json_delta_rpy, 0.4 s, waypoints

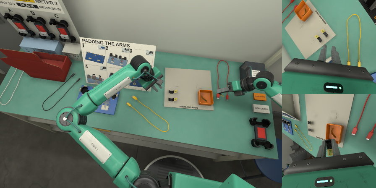R 604 -71 134, 0 58 -81, 35 -76 -54, 18. L 538 269 175, -1 -45 -89, -72 63 -31, 16. Base. Camera 145 271 996, 38 9 -92, 20 -98 -1

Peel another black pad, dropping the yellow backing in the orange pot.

{"right": {"position": {"x": -1.9, "y": -41.2, "z": 6.0}, "rotation": {"roll": 6.3, "pitch": 10.4, "yaw": -11.2}, "grip": 0.14}, "left": {"position": {"x": 10.1, "y": -100.0, "z": 10.0}, "rotation": {"roll": -5.9, "pitch": -0.1, "yaw": 0.0}}, "base": {"forward": 0.0, "left": -0.2, "turn_left": 0.0}}
